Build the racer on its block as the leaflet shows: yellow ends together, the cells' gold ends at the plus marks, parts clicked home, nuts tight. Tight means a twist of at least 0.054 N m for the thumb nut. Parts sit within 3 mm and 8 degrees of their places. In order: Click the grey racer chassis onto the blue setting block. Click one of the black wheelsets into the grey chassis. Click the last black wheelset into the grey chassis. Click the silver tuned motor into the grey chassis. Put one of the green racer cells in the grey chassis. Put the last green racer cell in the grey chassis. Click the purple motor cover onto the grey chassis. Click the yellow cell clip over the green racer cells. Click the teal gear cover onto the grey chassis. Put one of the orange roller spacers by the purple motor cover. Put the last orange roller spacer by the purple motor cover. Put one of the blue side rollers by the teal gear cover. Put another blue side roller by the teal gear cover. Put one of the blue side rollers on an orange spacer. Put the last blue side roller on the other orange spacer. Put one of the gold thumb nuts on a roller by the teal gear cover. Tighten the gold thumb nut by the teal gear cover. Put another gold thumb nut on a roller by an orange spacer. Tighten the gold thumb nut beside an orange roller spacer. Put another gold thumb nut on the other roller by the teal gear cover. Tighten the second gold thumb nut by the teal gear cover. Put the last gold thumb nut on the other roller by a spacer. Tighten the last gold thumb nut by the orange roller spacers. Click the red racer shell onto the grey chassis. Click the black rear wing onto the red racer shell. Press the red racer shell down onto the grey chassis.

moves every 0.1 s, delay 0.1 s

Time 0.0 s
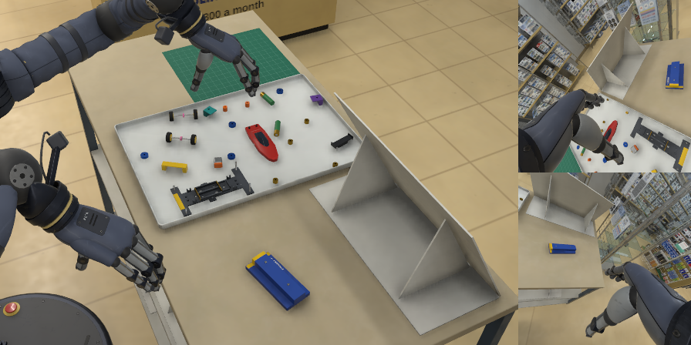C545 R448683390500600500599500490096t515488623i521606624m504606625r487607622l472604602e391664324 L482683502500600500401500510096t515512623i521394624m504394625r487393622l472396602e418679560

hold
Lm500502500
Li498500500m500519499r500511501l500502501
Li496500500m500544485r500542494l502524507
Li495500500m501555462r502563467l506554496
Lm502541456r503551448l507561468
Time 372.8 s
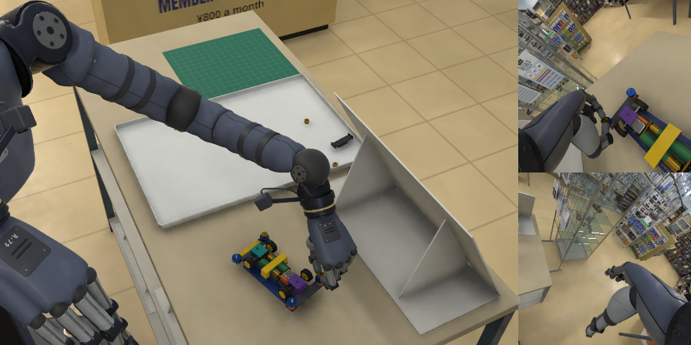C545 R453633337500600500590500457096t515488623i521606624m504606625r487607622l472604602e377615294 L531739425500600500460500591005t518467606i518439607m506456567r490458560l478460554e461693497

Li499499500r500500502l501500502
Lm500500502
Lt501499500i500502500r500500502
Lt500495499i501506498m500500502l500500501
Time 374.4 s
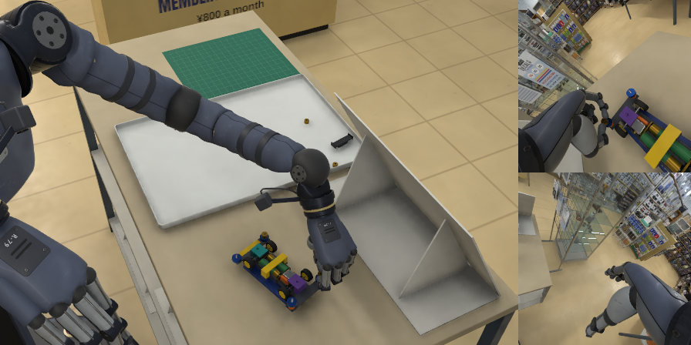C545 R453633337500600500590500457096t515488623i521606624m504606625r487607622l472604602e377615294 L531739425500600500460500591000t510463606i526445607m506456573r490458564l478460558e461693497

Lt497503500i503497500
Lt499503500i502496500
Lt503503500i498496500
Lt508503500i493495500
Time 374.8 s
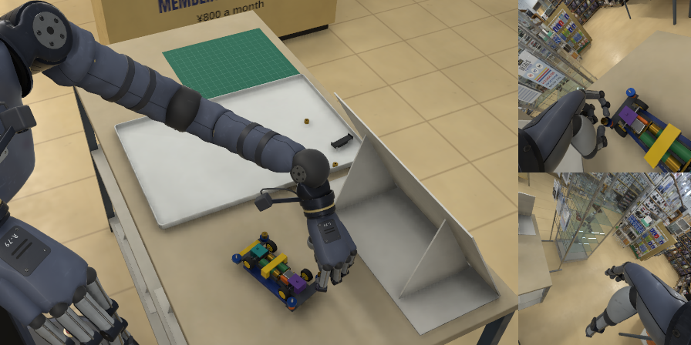C545 R453633337500600500590500457096t515488623i521606624m504606625r487607622l472604602e377615294 L531739425500600500460500591003t508466606i527441608m506456573r490458564l478460559e461693497

Lt510503500i490497500
Lt508501500i493499500
Lt504497499i497504499
Lt502493498i501509498
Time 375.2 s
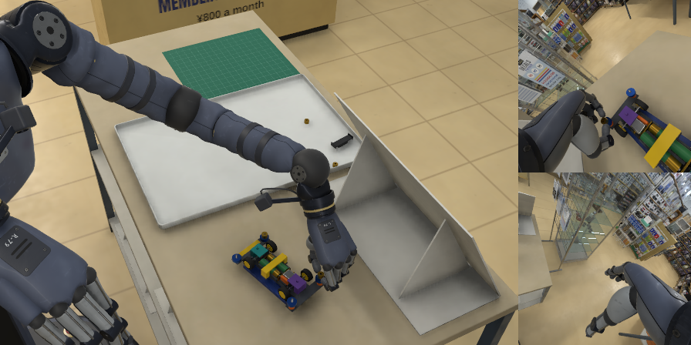C545 R453633337500600500590500457096t515488623i521606624m504606625r487607622l472604602e377615294 L531739425500600500460500591005t519468606i518439607m506456573r490458564l478460559e461693497

Lt501491497i502511497
L500500500t499492498
Lt498492497
Lt498492497
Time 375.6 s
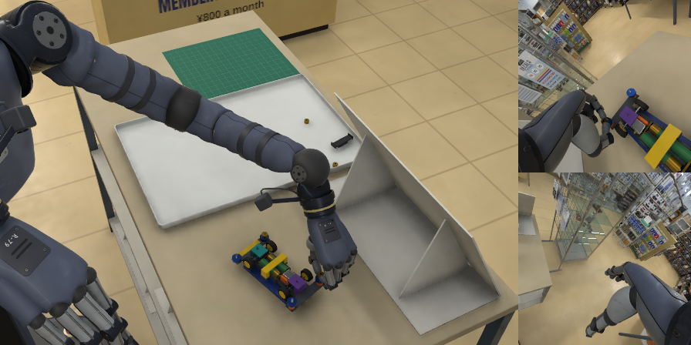C545 R453633337500600500590500457096t515488623i521606624m504606625r487607622l472604602e377614294 L531739425500600500460500591001t518466607i519443608m506456573r490458564l478460559e461693497

Lt498492496
Lt498492496i502508496
Lt498491496i503508496
Li502509496
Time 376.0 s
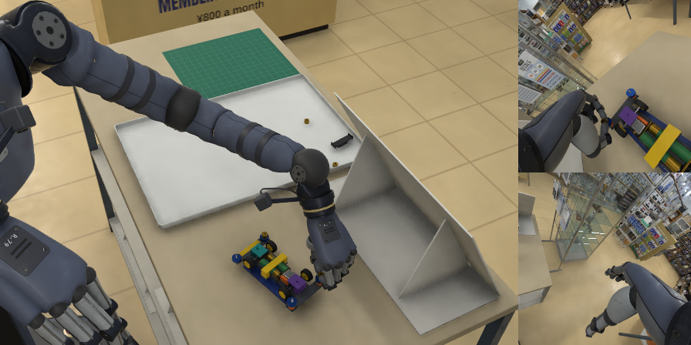C545 R453633337500600500590500457096t515488623i521606624m504606625r487607622l472604602e377615294 L531739425500600500460500591000t514465607i522443608m506456573r490458564l478460559e461693497

Lt499490497
Li499509496
Lt496499499i503501499
Lt496502499i504498499
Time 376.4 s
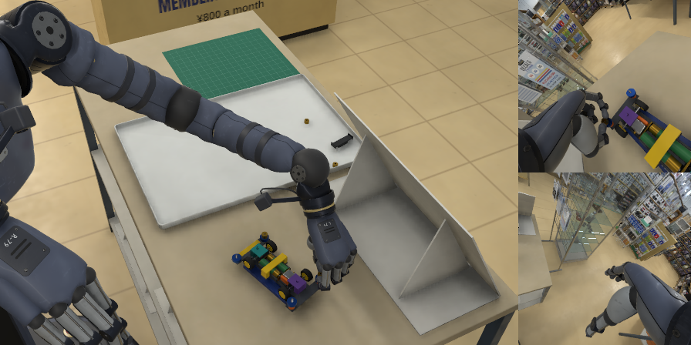C545 R453633337500600500590500457096t515488623i521606624m504606625r487607622l472604602e377615294 L531739425500600500459500591000t510463607i526445608m506456573r490458564l478460559e461693497

Lt497503500i503496500
Lt501503500i500495500
Lt506503500i495495500
Lt510503500i491496500
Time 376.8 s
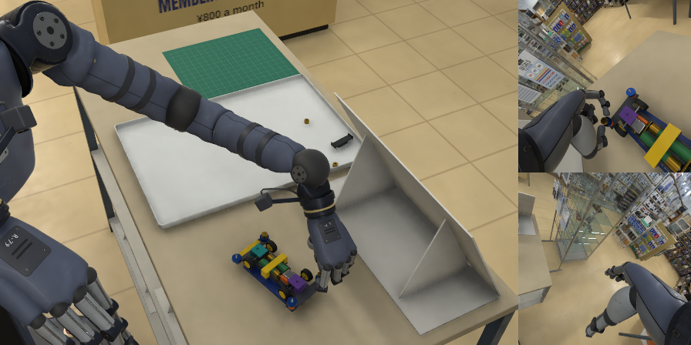C545 R453633337500600500590500457096t515488623i521606624m504606625r487607622l472604602e377615294 L531739425500600500460500591003t510466606i526440607m506456573r490458564l478460559e461693497

Lt509502500i491498500
Lt505499499i495502499
Lt502495498i499507498
Lt501491497i502511497
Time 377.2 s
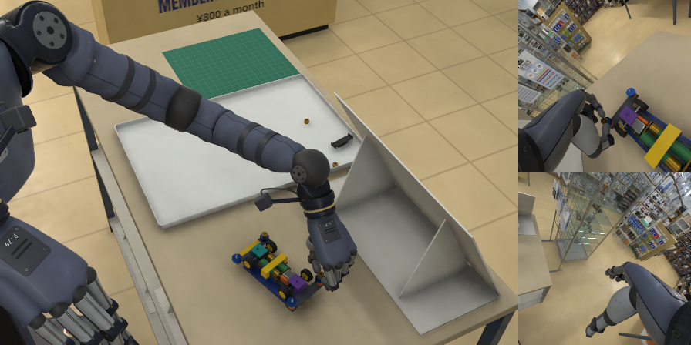C545 R453633337500600500590500457096t515488623i521606624m504606625r487607622l472604602e377615294 L531739425500600500460500591003t519467605i518440607m506456572r490458564l478460559e461693497

Lt499492498i502510497
hold
Lt498492497
Lt498492497
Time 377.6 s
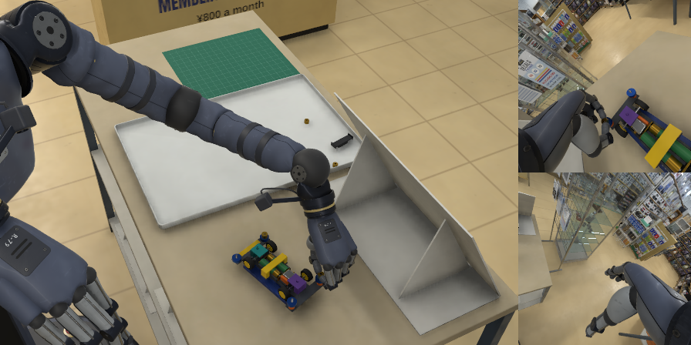C545 R453633337500600500590500457096t515488623i521606624m504606625r487607622l472604602e377614294 L531739425500600500460500591001t518465607i519443607m506456573r490458564l478460559e461693497

Lt498492496i502508496
Lt498491496
Lt498491496i502509496
Lt499490496
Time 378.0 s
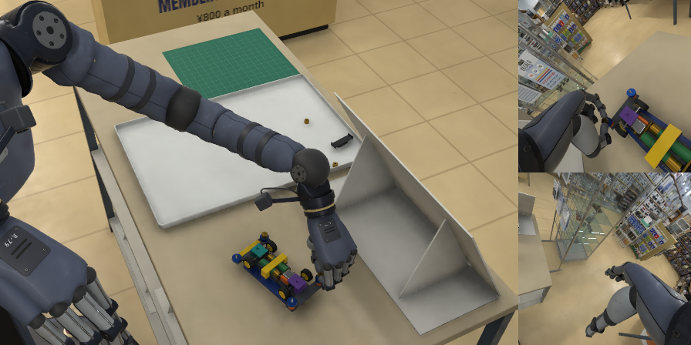C545 R453633337500600500590500457096t515488623i521606624m504606625r487607622l472604602e377615294 L531739425500600500459500591000t514465607i522443608m506456573r490458564l478460559e461693497

Li500509496
Lt497498500i502502500
Lt496501500i503499500
Lt496502500i503497500
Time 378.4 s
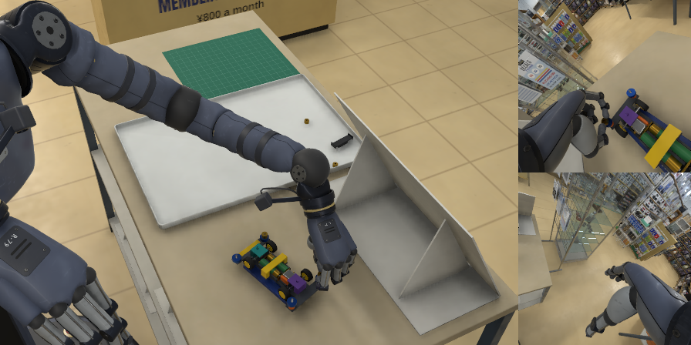C545 R453633337500600500590500457096t515488623i521606624m504606625r487607622l472604602e377615294 L531739425500600500460500591000t510464607i526445608m506456573r490458564l478460559e461693497

Lt499503500i501496500
Lt504503500i497495500
Lt509503500i492496500
Lt511502500i491497500
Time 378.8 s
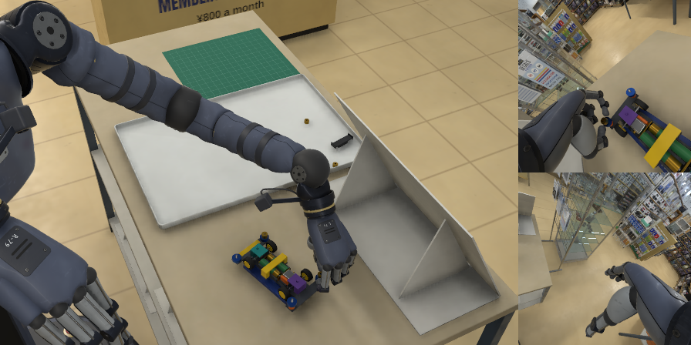C545 R453633337500600500590500457096t515488623i521606624m504606625r487607622l472604602e377615294 L531739425500600500460500591005t512467607i524439608m506456573r490458564l478460559e461693497

Lt507500499i494500499
Lt503497499i498505499
Lt501493498i501509498
Lt500491497i501510497
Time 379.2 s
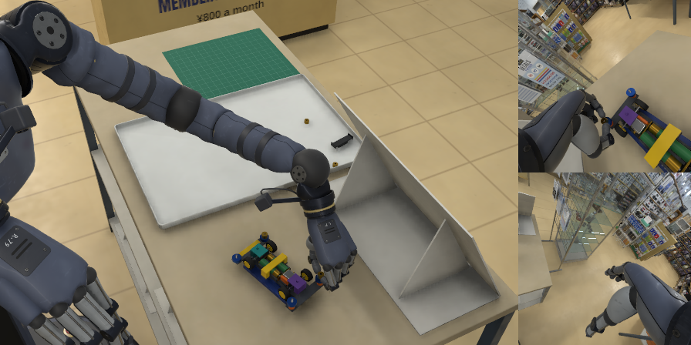C545 R453633337500600500590500457096t515488623i521606624m504606625r487607622l472604602e377615294 L531739425500600500460500591002t519466606i519442607m506456573r490458564l478460559e461693497

Lt499492497i501508497
Lt498493497
Lt498492497
Li503508496
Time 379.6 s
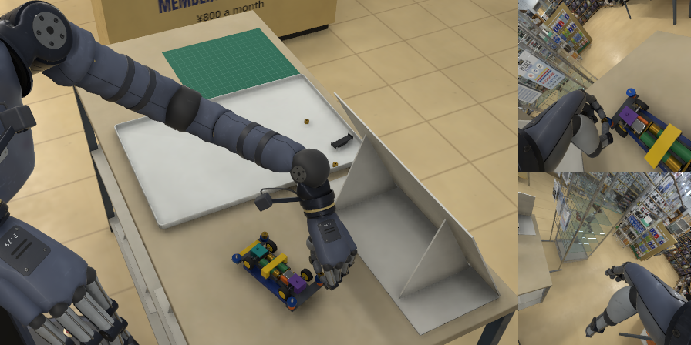C545 R453633337500600500590500457096t515488623i521606624m504606625r487607622l472604602e377615294 L531739425500600500460500591001t517465607i518442608m506456573r490458564l478460559e461693497

Lt498492496
Lt498491496i503509496
hold
Lt500490496i500509496
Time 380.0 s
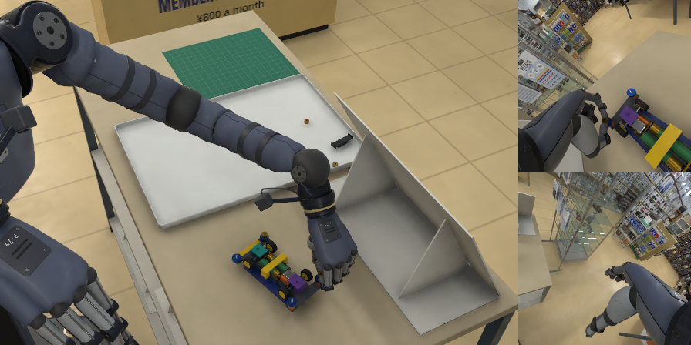C545 R453633337500600500590500457096t515488623i521606624m504606625r487607622l472604602e377615294 L531739425500600500459500591000t512464606i524444607m506456573r490458564l478460559e461693497

hold
Lt497501500i502500500
Lt496503500i502497500
Lt498504500i502496500
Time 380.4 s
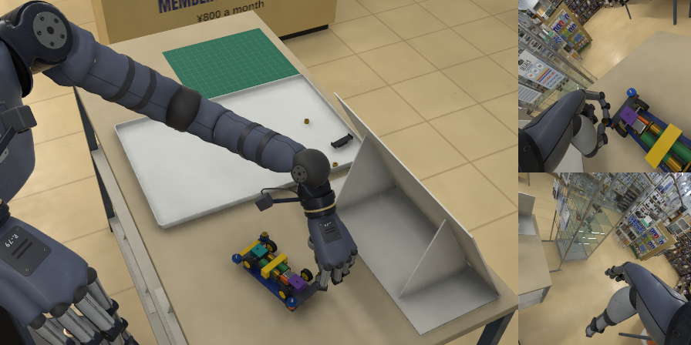C545 R453633337500600500590500457096t515488623i521606624m504606625r487607622l472604602e377615294 L531739425500600500460500591000t508464606i527445607m506456573r490458564l478460559e461693497

Lt502503500i499495500
Lt507503500i494495500
Lt510503500i490496500
Lt509502500i492499500
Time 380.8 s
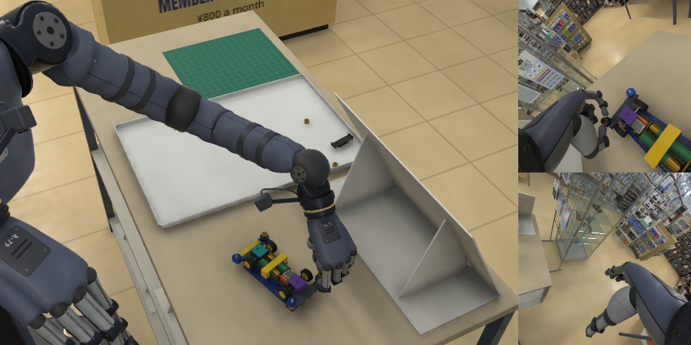C545 R453633337500600500590500457096t515488623i521606624m504606625r487607622l472604602e377615294 L531739425500600500460500591005t514468606i522438607m506456573r490458564l478460559e461693497

Lt505498499i496503499
Lt502494498i500508498
Lt501491497i502510497
Lt499492498i502509497
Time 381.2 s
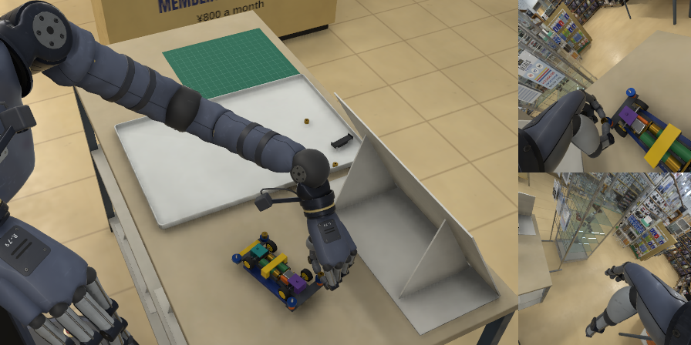C545 R453633337500600500590500457096t515488623i521606624m504606625r487607622l472604602e377615294 L531739425500600500460500591002t519466606i518442607m506456572r490458564l478460559e461693497

Lt498493498
Lt497492497
hold
Lt499492496i502508496
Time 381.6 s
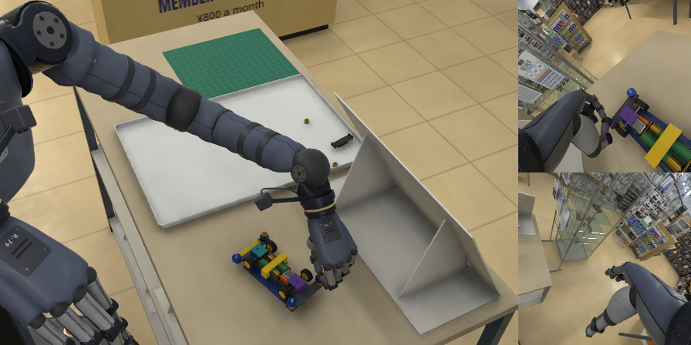C545 R453633337500600500590500457096t515488623i521606624m504606625r487607622l472604602e377615294 L531739425500600500459500591001t516465607i520442608m506456573r490458564l478460559e461693497

Lt498491496i502509496
Li502509496
Lt499490496i500509496
Li499509496
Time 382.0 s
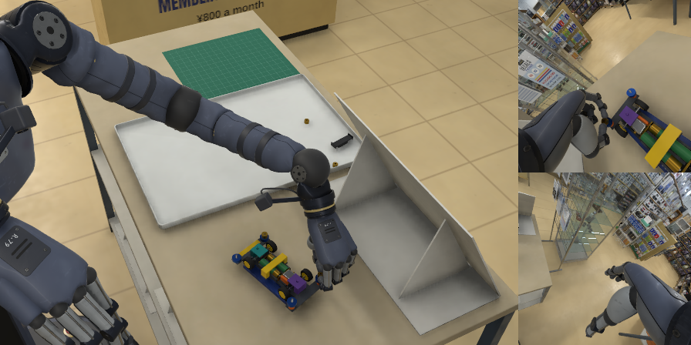C545 R453633337500600500590500457096t515488623i521606624m504606625r487607622l472604602e377615294 L531739425500600500460500591000t511464606i524444607m506456573r490458564l478460559e461693497

Lt499499500i502501500
Lt497502500i503498500
Lt497503500i503497500
Lt500503500i501496500
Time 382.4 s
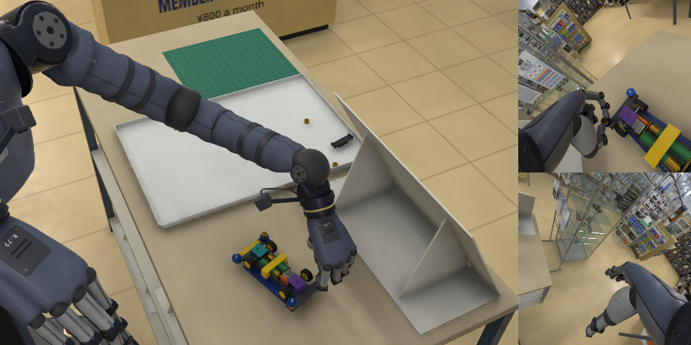C545 R453633337500600500590500457096t515488623i521606624m504606625r487607622l472604602e377615294 L531739425500600500460500591000t508465606i527443607m506456573r490458564l478460559e461693497

Lt505503500i496495500
Lt510503500i492496500
Lt510502500i491497500
Lt507500500i495501500
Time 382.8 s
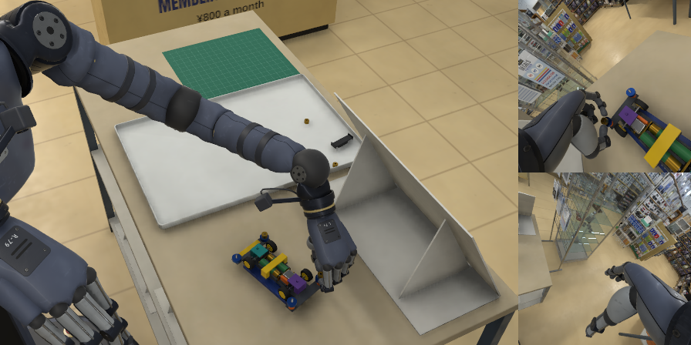C545 R453633337500600500590500457096t515488623i521606624m504606625r487607622l472604602e377615294 L531739425500600500460500591006t516468606i520438608m506456573r490458564l478460559e461693497

Lt503496499i499506499
Lt501492497i501510497
Lt498491497i501510496
Li501508497
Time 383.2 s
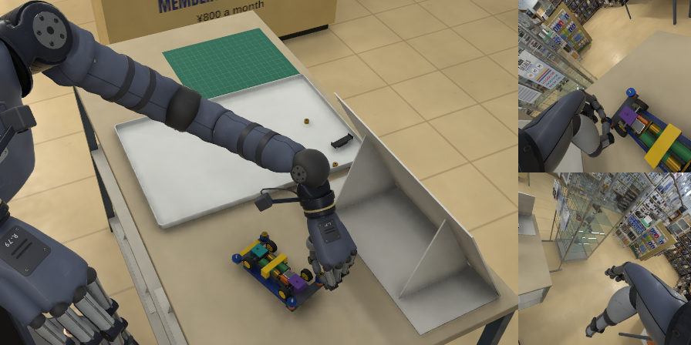C545 R453633337500600500590500457096t515488623i521606624m504606625r487607622l472604602e377615294 L531739425500600500460500591001t519466606i518442607m506456573r490458564l478460559e461693497

hold
Lt498492497i502508496
Li503508496
Lt498491496
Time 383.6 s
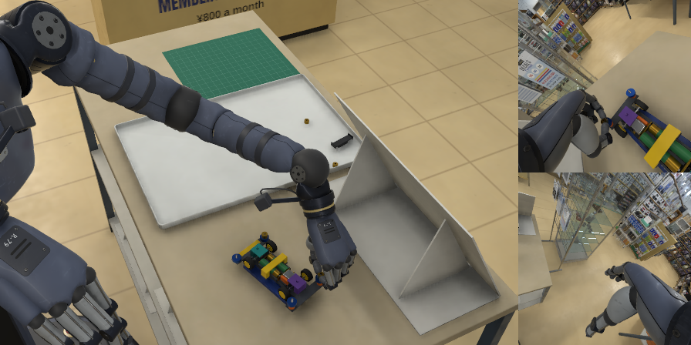C545 R453633337500600500590500457096t515488623i521606624m504606625r487607622l472604602e377615294 L531739425500600500460500591001t516465607i520443608m506456573r490458564l478460559e461693497

Lt498491496i502509496
Lt499490496
hold
Lt497498500i501502500
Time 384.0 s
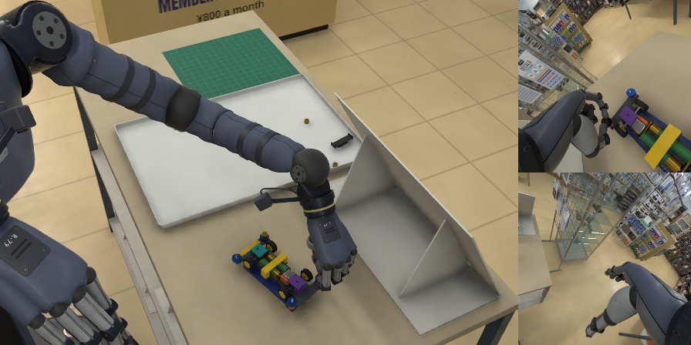C545 R453633337500600500590500457096t515488623i521606624m504606625r487607622l472604602e377615294 L531739425500600500460500591000t512464607i525444608m506456573r490458564l478460559e461693497

Lt496500499i503500499
Lt495502499i503497499
Lt498503499
L500500500t503503500i498495500
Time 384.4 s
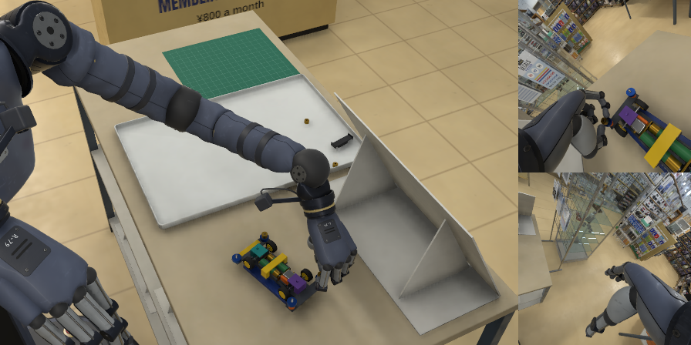C545 R453633337500600500590500457096t515488623i521606624m504606625r487607622l472604602e377615294 L531739425500600500460500591001t507465606i528442607m506456573r490458564l478460559e461693497

Lt508503500i493496500
Lt511502500i491497500
Li493499500
Lt504497499i497504499
